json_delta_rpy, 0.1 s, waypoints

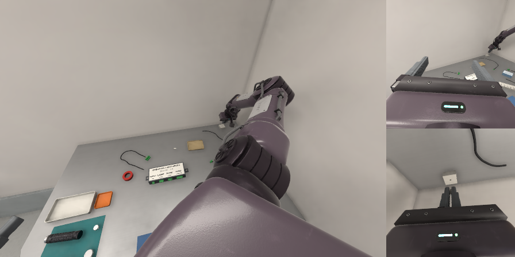R 278 -823 78, 27 -35 -90, 79 62 0, 4. L 463 82 425, 41 -91 -7, -90 -39 -18, 110. Base. Camera 96 -73 708, 37 -62 -69, -86 -52 0

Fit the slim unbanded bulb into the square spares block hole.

{"right": {"position": {"x": 5.3, "y": -5.5, "z": -7.1}, "rotation": {"roll": -0.4, "pitch": -0.3, "yaw": 0.1}, "grip": 0.06}, "left": {"position": {"x": 0.0, "y": 0.9, "z": -0.1}, "rotation": {"roll": -0.1, "pitch": 0.0, "yaw": 0.0}}, "base": {"forward": 0.5, "left": -0.4, "turn_left": 0.0}}
